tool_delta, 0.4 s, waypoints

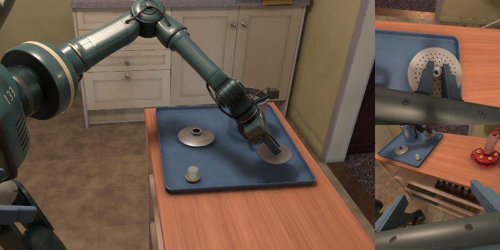R -241 394 435, 66 53 54, 66 -7 -74, 110. L 259 617 891, 66 75 -2, -4 0 -100, 14. Camera 705, 2 53 85, 100 -4 0

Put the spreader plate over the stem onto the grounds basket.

R500500500498500501500 L545462432499500501486
